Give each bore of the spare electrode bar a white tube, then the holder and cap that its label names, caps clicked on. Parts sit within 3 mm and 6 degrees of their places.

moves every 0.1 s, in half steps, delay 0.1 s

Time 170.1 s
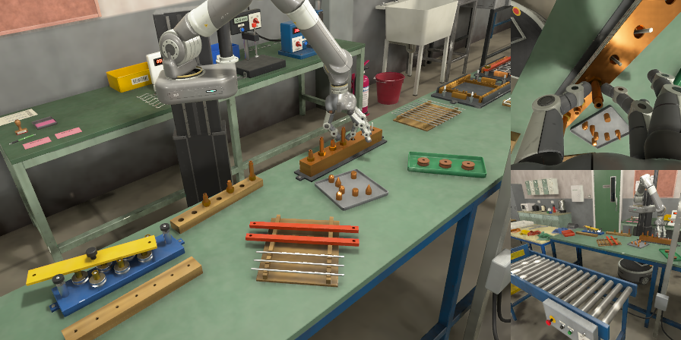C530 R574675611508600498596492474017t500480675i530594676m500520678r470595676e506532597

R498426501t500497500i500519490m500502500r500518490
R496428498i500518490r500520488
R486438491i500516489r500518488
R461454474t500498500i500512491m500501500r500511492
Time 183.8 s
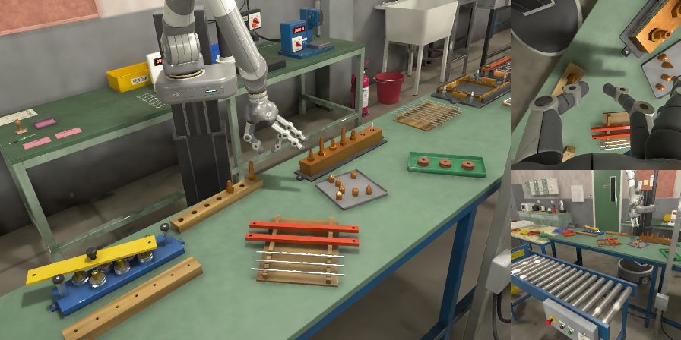C530 R498663569508600498596491474024t500475676i530625657m500523678r470625657e455504578

R409520448500500503500
R409522448
R413526450
R422528455
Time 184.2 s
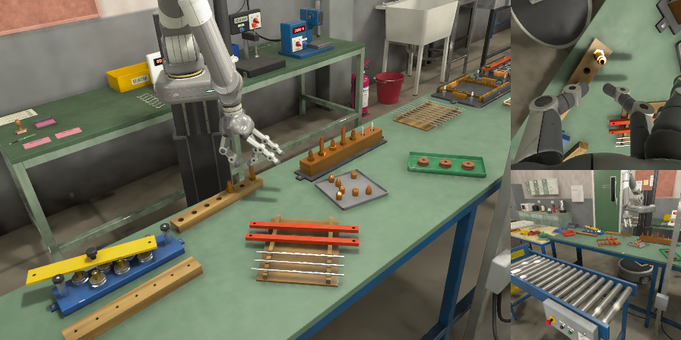C530 R478668557508600499596492474024t500475676i530625657m500523678r470625657e443505572

R443524467
R467520479
R484510489
hold
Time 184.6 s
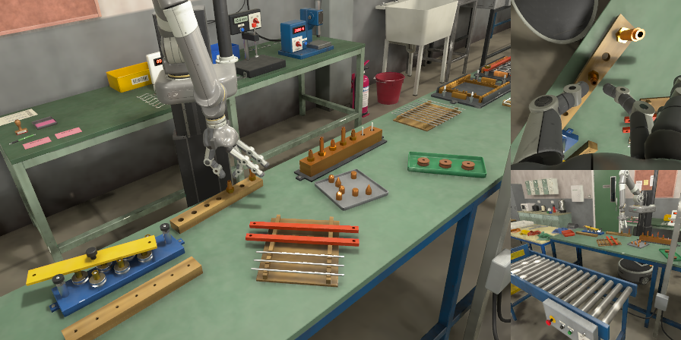C530 R467673551508600499596492474024t500475676i530625657m500523678r470625657e437509566

hold
hold
hold
hold
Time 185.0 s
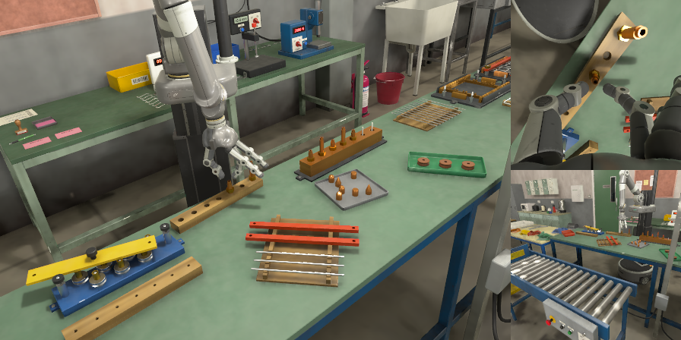C530 R466673551507600498596493474024t500475676i530625657m500523678r470625657e438509566

R503502500
hold
hold
hold
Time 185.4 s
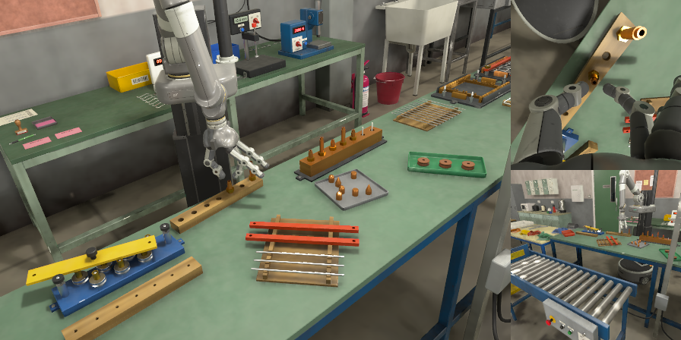C530 R467674551507600498596493474024t500475676i530625657m500523678r470625657e438509566

hold
R498510501
R498522501
R498532501
R500538500t500504500m500496500
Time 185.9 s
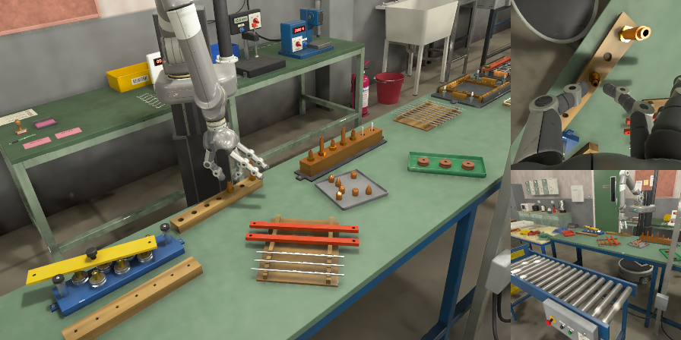C530 R466675551507600498596493474024t500475676i530625657m500523678r470625657e442511565

R501534502t500505500m500495500
R500522500
R499510498t500505500m500495500
Rt500505500m500495500
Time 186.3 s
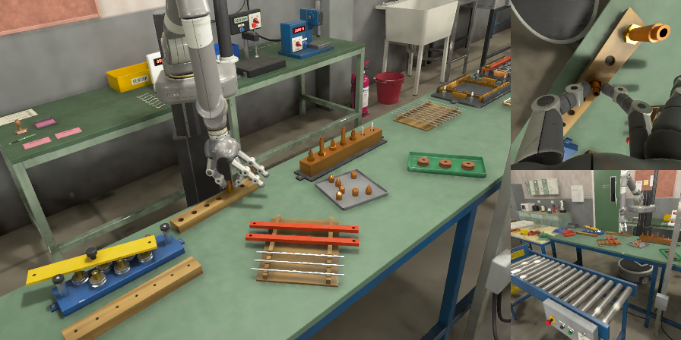C530 R467683551507600498596493474017t500479676i530625657m500519678r470625657e455516563

Rt500499500m500499500
Rt500508497i500497503m500485494r500497503
Rt500518491i500493506m500471485r500493506
Rt500526487i500493506m500462478r500493506
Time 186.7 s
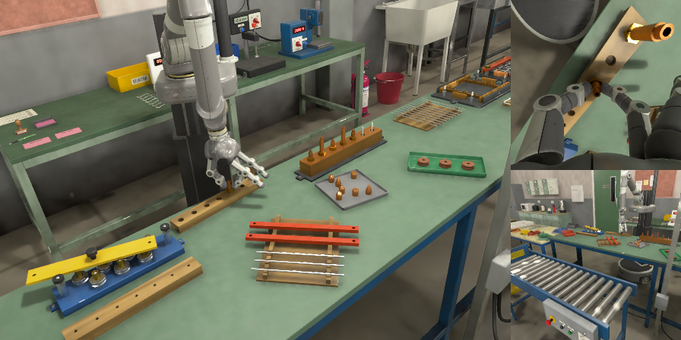C530 R467683551507600498596493474013t500481676i530625657m500517678r470624657e456516563

R500496500i500492506m500464480r500492506
R501480502i500492506r500492506
R500464500i500492506m500463479r500492506
R497452500t500523489i500492505r500492505
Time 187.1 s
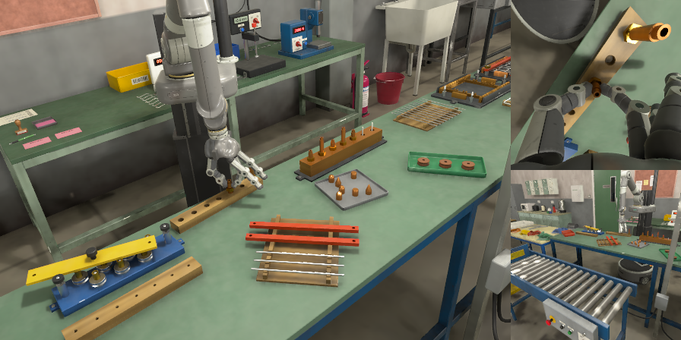C530 R467683551507600498596493474009t500483675i530616664m500515677r470616664e453515564

R498446501i500492505r500492505
R505444504i500492505r500492505e428466531
R526438515i500492505r500492505e458462544
R548434532i500493504
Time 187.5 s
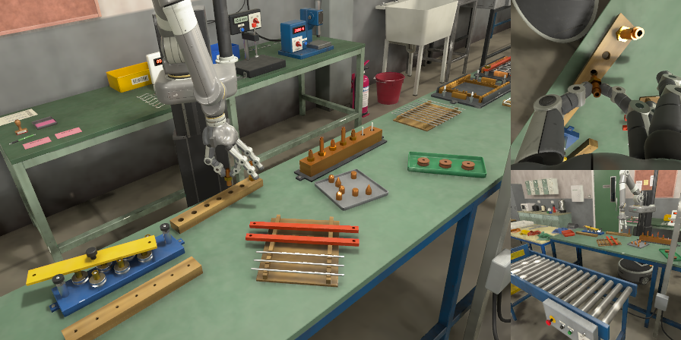C530 R467670551507600498596493474009t500483675i530605671m500515677r470605671e435507568

R567442543
R580456548
R588468552
R592476554i500498501
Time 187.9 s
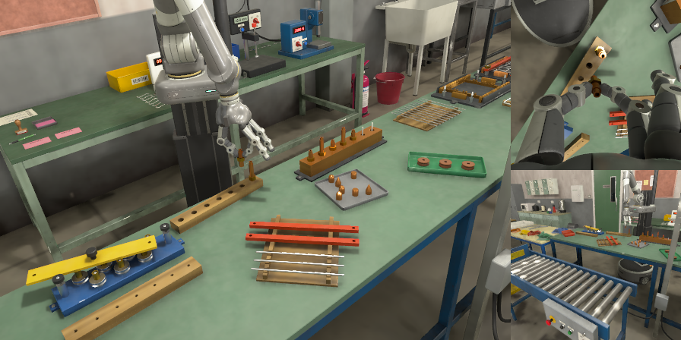C530 R478658559507600498596493474009t500483675i530599675m500515677r470600675e436499579

R590480555
R590482555
R590486555
R592488554
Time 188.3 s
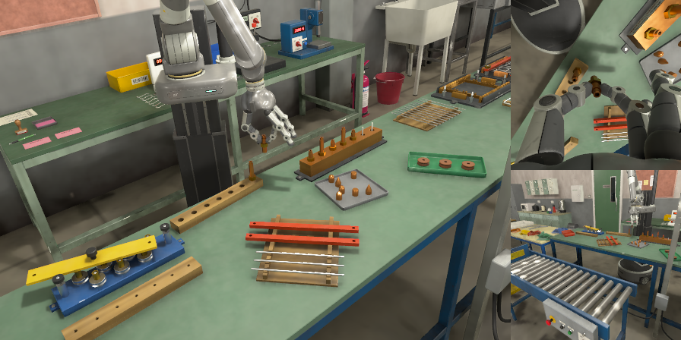C530 R501652572507600498596493474009t500483675i530597676m500515677r470599675e447498584

R592490554
R590492555
R590494555e554520502
R593494555e556522501
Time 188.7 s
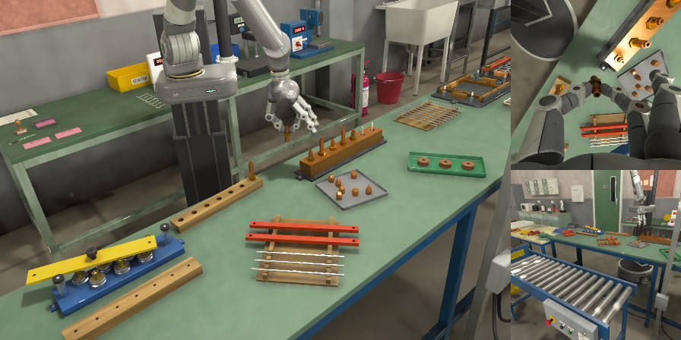C530 R522650584507600498596493474009t500483675i530597676m500515677r470599675e460501586

R593496555e559524506
R592498557e562526509
R590498555e561528512
R590500555e562532514
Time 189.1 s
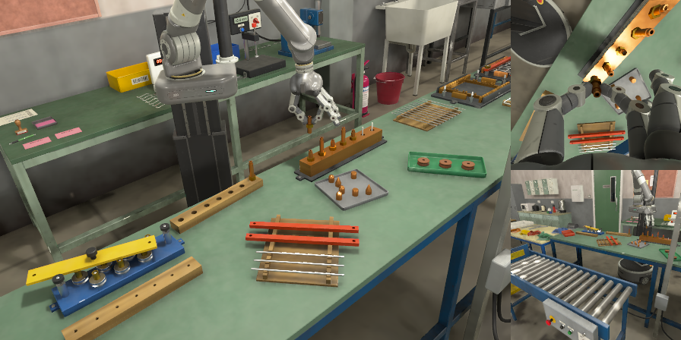C530 R543649597506600498596493474009t500483675i530597676m500515677r470599675e474506588

R590502555
R590504555
R592506557
R590508555
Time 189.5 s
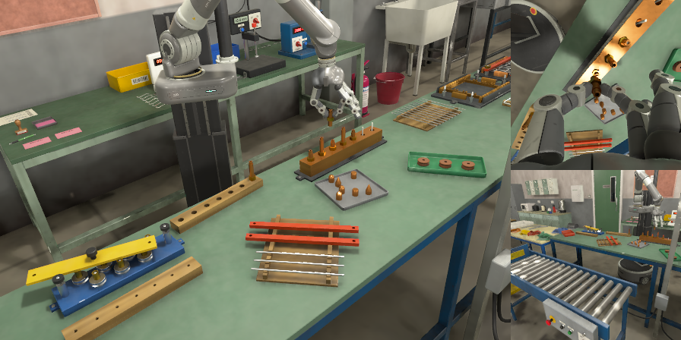C530 R561650608506600498596493474009t500483674i530597676m500515677r470599675e488515591

R592510554
R590512555
R582518551
R572522544
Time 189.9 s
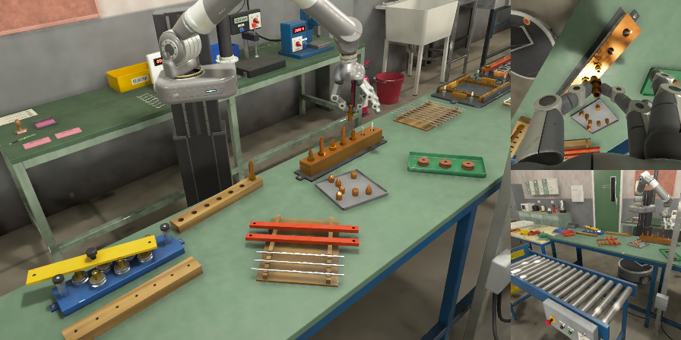C530 R584652622506600498596494474009t500483675i530597676m500515677r470599675e503526598

R551524529
R529522516
R509512506
hold
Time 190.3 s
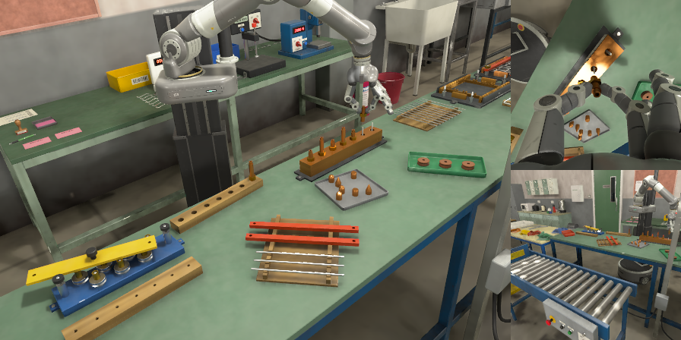C530 R596658629506600498596493474009t500483674i530597676m500515677r470599675e512537604

hold
hold
hold
R500498500
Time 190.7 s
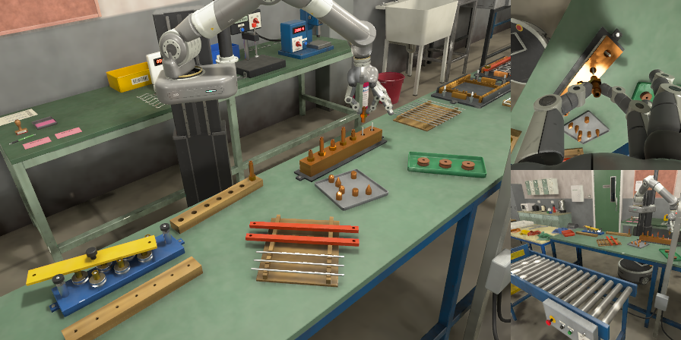C530 R597658629507600498596493474009t500483674i530597676m500515677r470599675e512537604

hold
R498498501
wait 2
R499502498
R497516500500500497500
R497530500
R497536500500502497500e508520491
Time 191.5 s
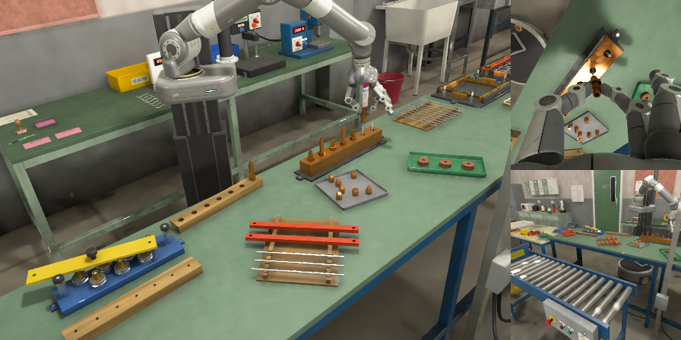C530 R596660629508600498596492474009t500483674i530597676m500515677r470599675e512537604

R500534500
R500536500
R500540500
R500536500
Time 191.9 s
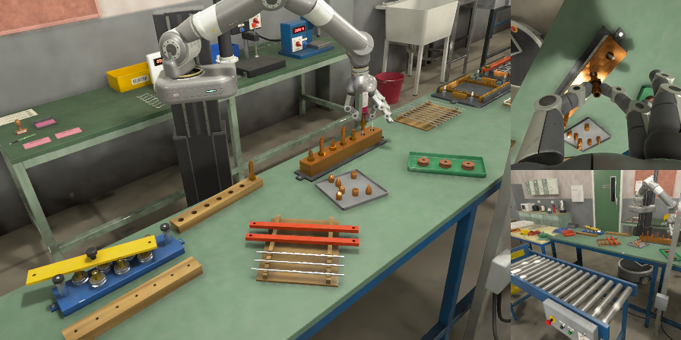C530 R596667629509600498596491473009t500483674i530597676m500515677r470599675e514542603

R499526498
R499512498
hold
hold
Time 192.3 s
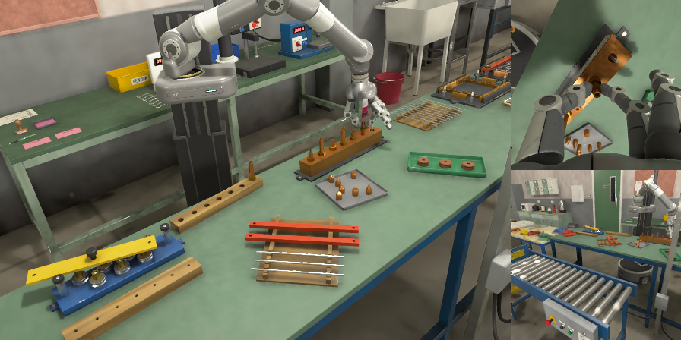C530 R596673629509600498596491473009t500483674i530597676m500515677r470599675e516545603

R498520501
R497536500
R499542498
R500542500
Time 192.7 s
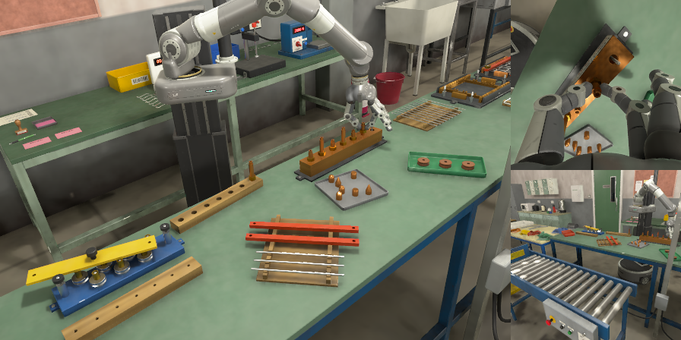C530 R596675629510600498596490473009t500483674i530597676m500515677r470599675e517547603

R498530501
hold
hold
R498520501
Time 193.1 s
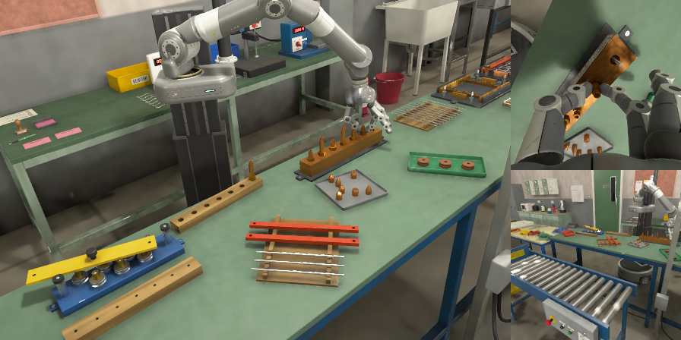C530 R596678629510599498596490473009t500483674i530597676m500515677r470599675e517548604

R498510501t500518492m500472486
R498504501t500506498m500490496
R500500500t500499500m500501500
R500498500t500498500m500501500
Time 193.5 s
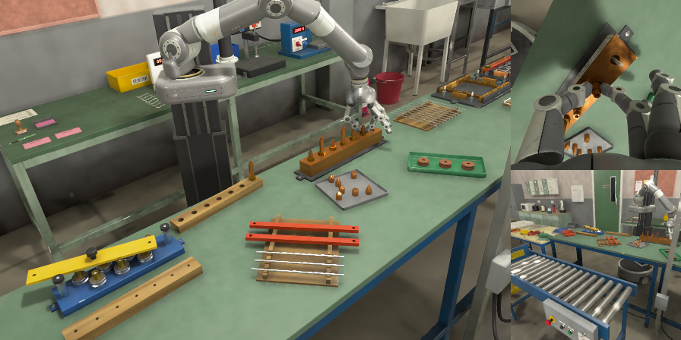C530 R596678629510600498596490473009t500483674i530597676m500515677r470599675e517547604

R500496500t500497500m500502500
R500480500t500497500m500502500
R497460500
R492444496
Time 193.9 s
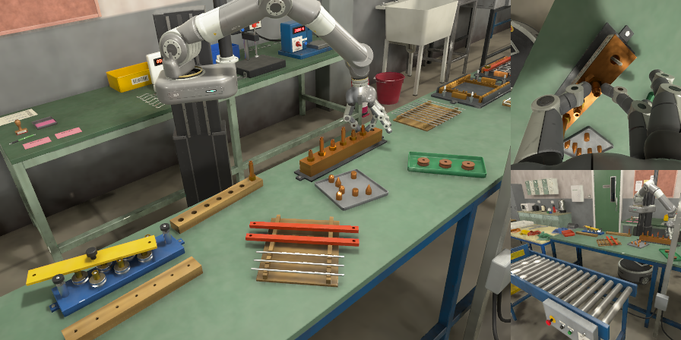C530 R596676629509600498596491473016t500480674i530597676m500519677r470599675e517546603

R481440491t500499500i500510494m500502500r500509494
R455448476501498502500t500498501i500516490m500502500r500514491
R426460460t500497501i500520487m500503500r500516490
R410472449498498501500i500516489r500516489e442438458
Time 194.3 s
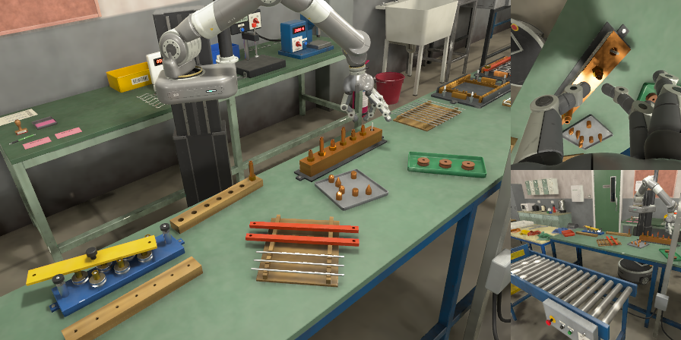C530 R593665627510600499596490473018t500479675i530602673m500520678r470603672e510535601

R404482447498496501500i500512491r500511491e440444460
R404492447501496502500r500506494
R405494449501496502500i500504497r500505496
R404496447500494503500t500499501r500503497
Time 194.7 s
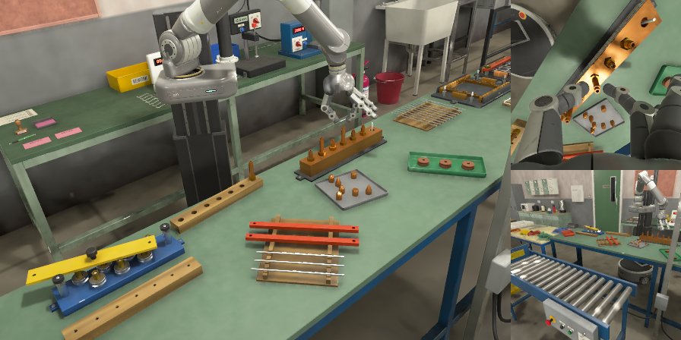C530 R570660615510600498597490476023t500476675i530623659m500523678r470619662e497522593

R404498447500494503500
R404500447500496503500t500499500i500502498r500505496
R404502447500496503500r500503497
R404504447500494503500
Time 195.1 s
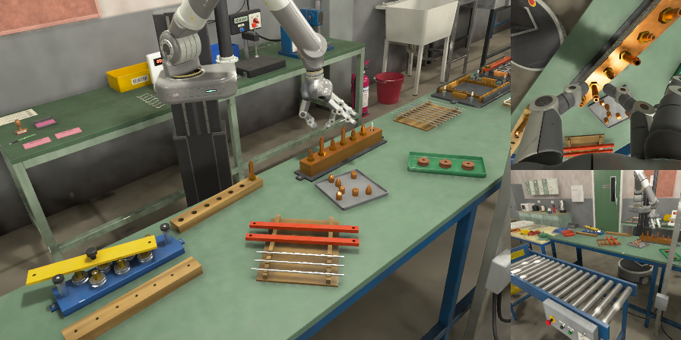C530 R549659603509600499598491480024t500475676i530623659m500523678r470619662e483512588

R404504447500494503500r500505496
R404504447501496502500r500503497
R405506449501496502500
R405508449500494503500r500505496
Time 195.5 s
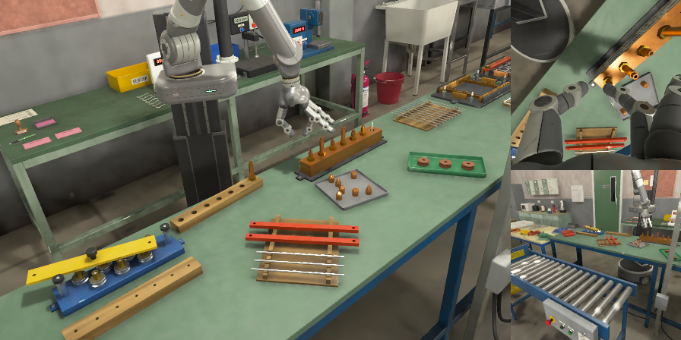C530 R527660591509600499598491484024t500475676i530623659m500523678r470620662e470506584

R405510446500494503500r500503497
R405510446500496503500e445492479
R405510449r500505496e446494480
R409512451498498501500r500504497
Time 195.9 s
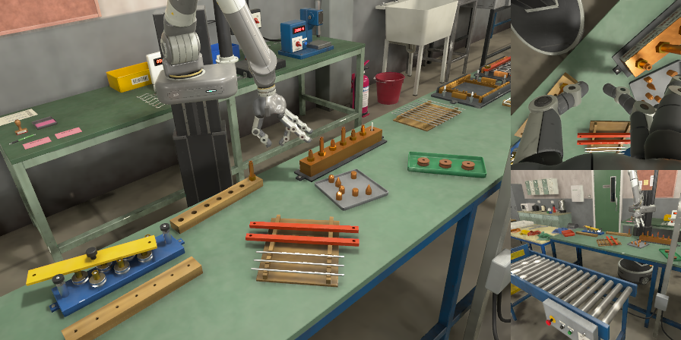C530 R506662580508600499599492489024t500475676i530623659m500523678r470617663e458503580

R418514456500496500500
R439514468r500505496
R461512477r500504496
R482506489
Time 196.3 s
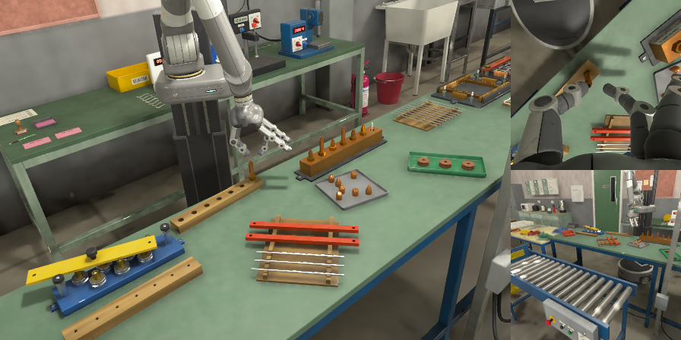C530 R489664571508600500599492491024t500475676i530623659m500523678r470621660e448503576

R496502498r500503497
Rr500503497
hold
hold
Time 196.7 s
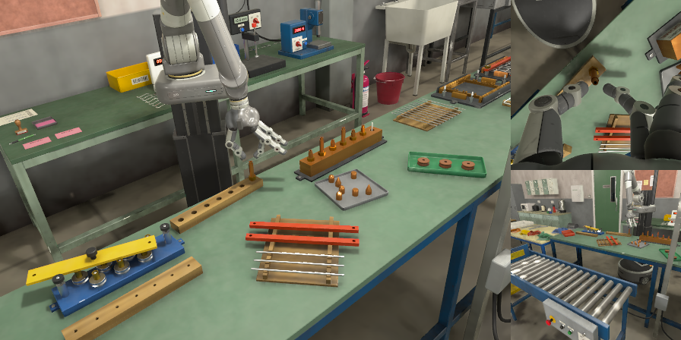C530 R485666569508600500599492490024t500475676i530623659m500523678r470621660e447504576

Rr500503497
R500510500
R500528500
R500538500r500503497
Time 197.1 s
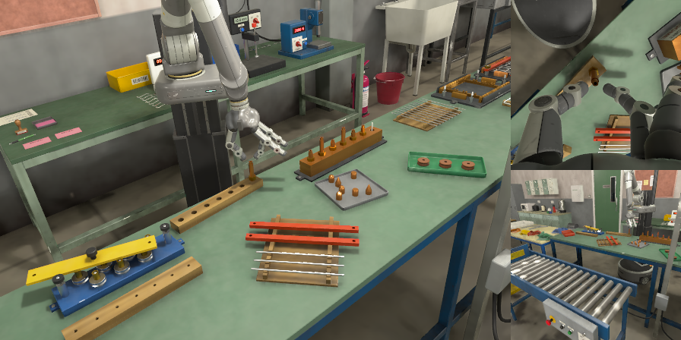C530 R485667569508600500599492490024t500475676i530623659m500523678r470619662e449504575

R502534499498500501500
R500528500r500503497
R498526501r500503497
R498526501500500500500r500503497
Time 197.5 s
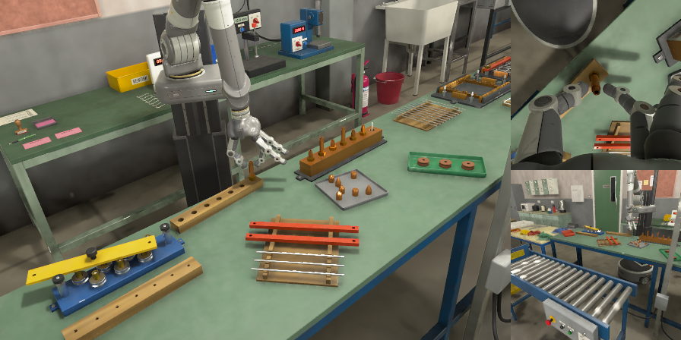C530 R485674569508600499599492491024t500475676i530623659m500523678r470618663e464508577

R500526500t500504500i500502498m500497500r500507493e567524523
R500530500m500496500e571530522
R500532500t500504500e565534517
R500520497t500504500m500496500
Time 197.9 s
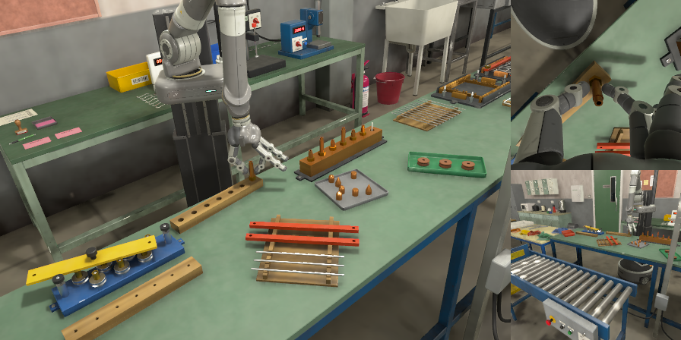C530 R485682569508600500599492490019t500478676i530622659m500520678r470618663e479514581

R500506497t500504500m500496500
Rt500504500
Rt500503499i500502498m500495498
Rt500512495i500499501m500480491r500503498
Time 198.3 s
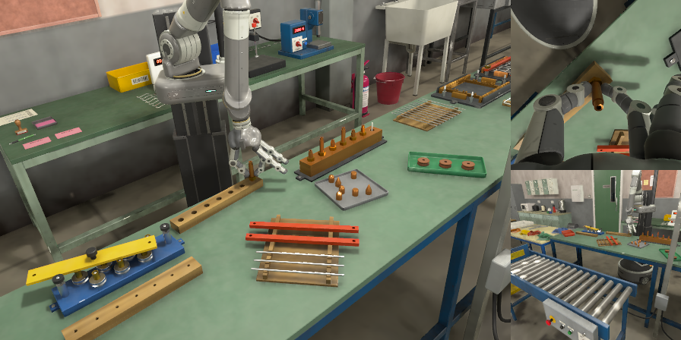C530 R485683569508600499599492490013t500481676i530622659m500518678r470619662e484517582

Rt500521490i500496504m500467483r500499501
R498496501t500524488i500493506m500465480r500495504
R498480501t500524488i500491507m500465480r500492506
R500466503i500492506r500492506
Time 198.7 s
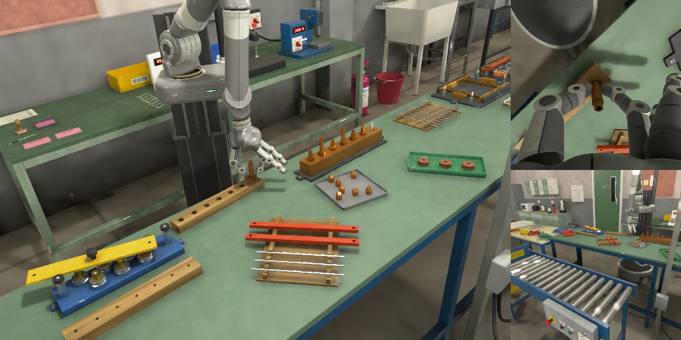C530 R485683569507600499599493491009t500483675i530616664m500515677r470617664e483516582

R498468501t500523489i500494504r500494504
R499474498i500496503r500494504
R500480500i500496503r500495503
R500482500i500496502r500495503e432490466
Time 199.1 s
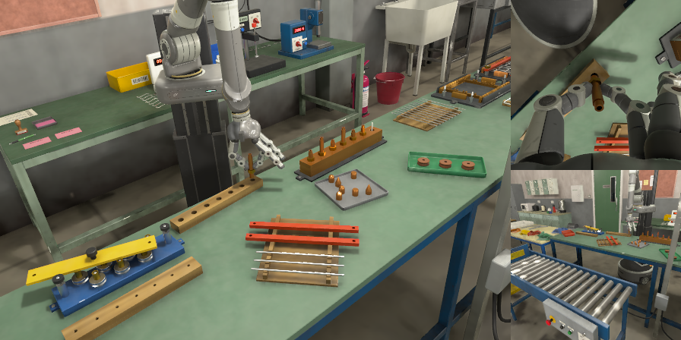C530 R485677569507600499599492491009t500483674i530609669m500515677r470609669e471510580

R498482501i500499501m500464480r500495503e424494461
R500480497
R500480500i500497501r500496502
R514474509i500499501
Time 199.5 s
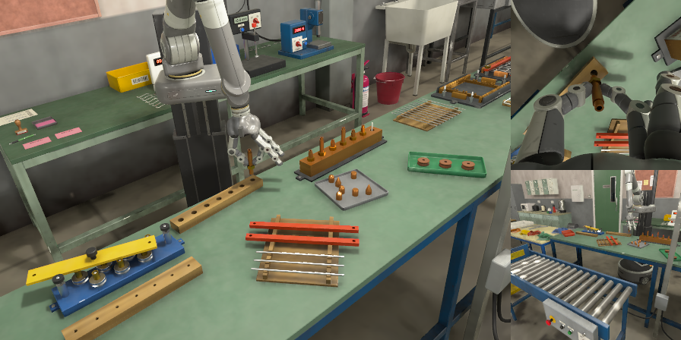C530 R485672569507600499599493491009t500483674i530608670m500515677r470603673e457507574

R537466523i500498501
R561464535i500498501r500498501
R579466546500498500500i500501499r500497501
R590470551
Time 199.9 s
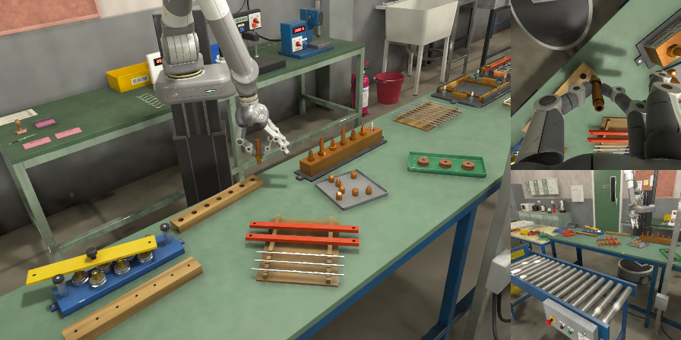C530 R493665573507600499599492490009t500483674i530602674m500515677r470601674e452504576

R592472551
R592474554502498499500r500497501
R592478554502496499500
R594480553
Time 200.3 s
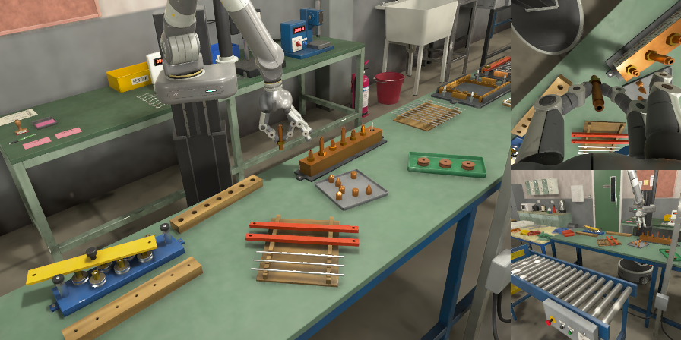C530 R513659585507600499599493492009t500483674i530603674m500515677r470597675e459504580

R594482553
R594482553499498498500
R595482554499496498500
R593484555
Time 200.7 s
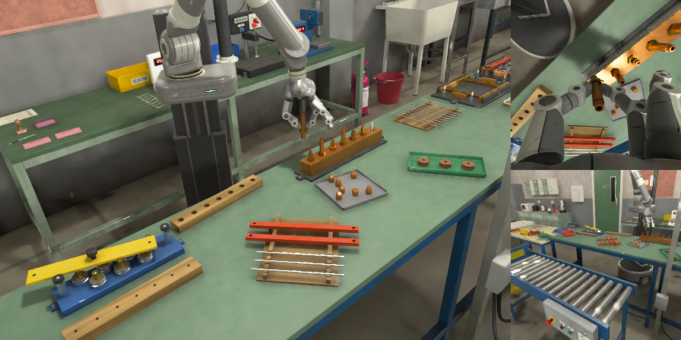C530 R535655596507600499600493493009t500483674i530603674m500515677r470595676e471508582

R594486553502498499500
R594488553502496499500
R594490553
R594490553
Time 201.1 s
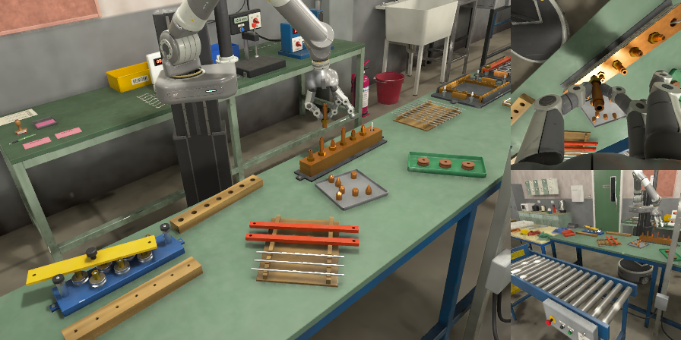C530 R556652608507600500600493496009t500483674i530603673m500515677r470595676e484514586

R595492554499498498500
R595494554
R595496554500496497500e559550529
R594500553e558556532
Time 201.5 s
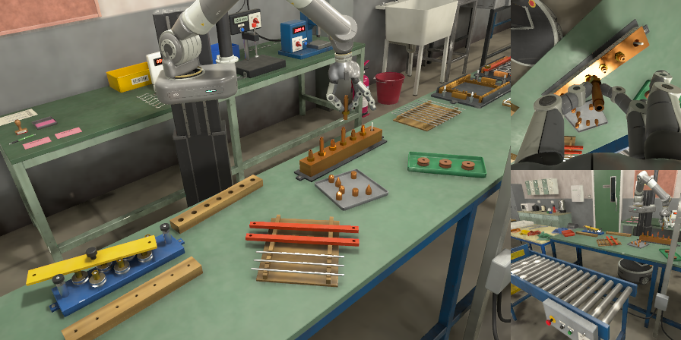C530 R577650621506600500600494497009t500483674i530603673m500515677r470595676e498523592

R594506553e561560542
R589514553e558564549
R583524548500498497500e554568550
R561528535e543560538
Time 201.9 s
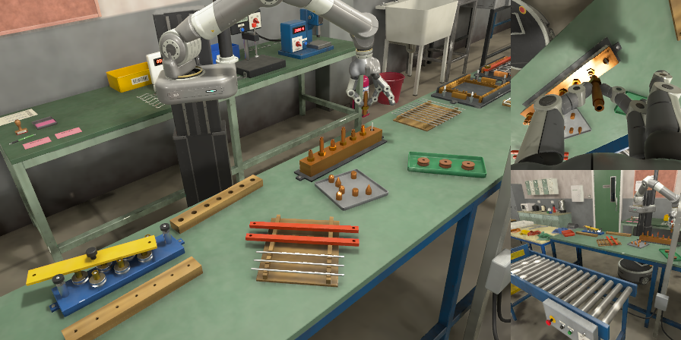C530 R601653634506600500600494499009t500483674i530603673m500515677r470595676e512538601

R534530519
R515522507
R504508499
hold
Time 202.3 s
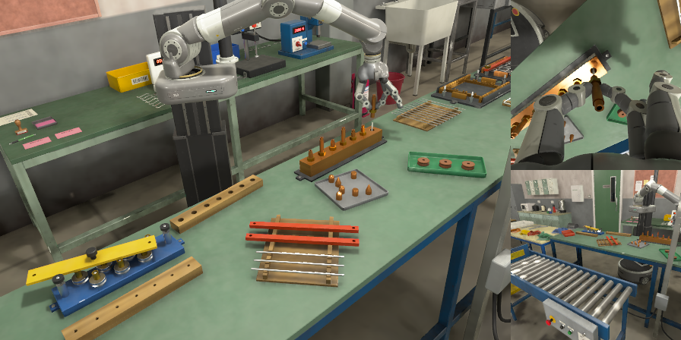C530 R608658638507600500600493499009t500483674i530603673m500515677r470595676e518548607

R499498498499500498500
hold
hold
R498508501
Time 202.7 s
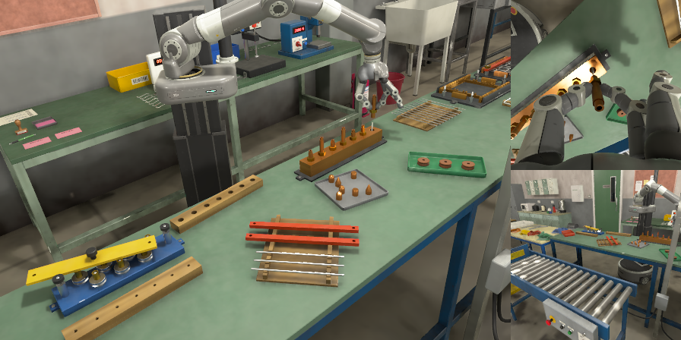C530 R608658638508600500600492499009t500483674i530603673m500515677r470595676e518548607

R498524501502500499500
R497534500
R499534498500500497500
R498536501
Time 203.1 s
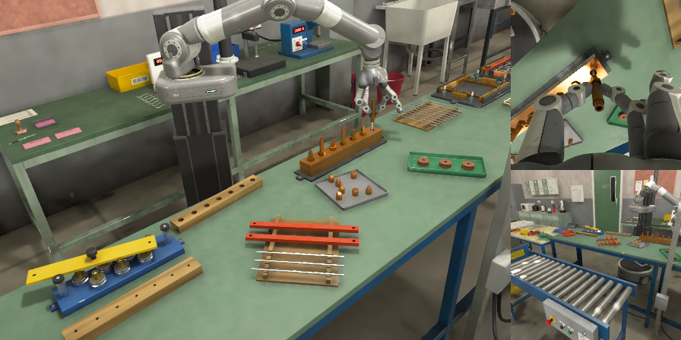C530 R608664637508600500600492499009t500483674i530603673m500515677r470595676e519550607

R498540501
R500536500
R499530498
R497516500
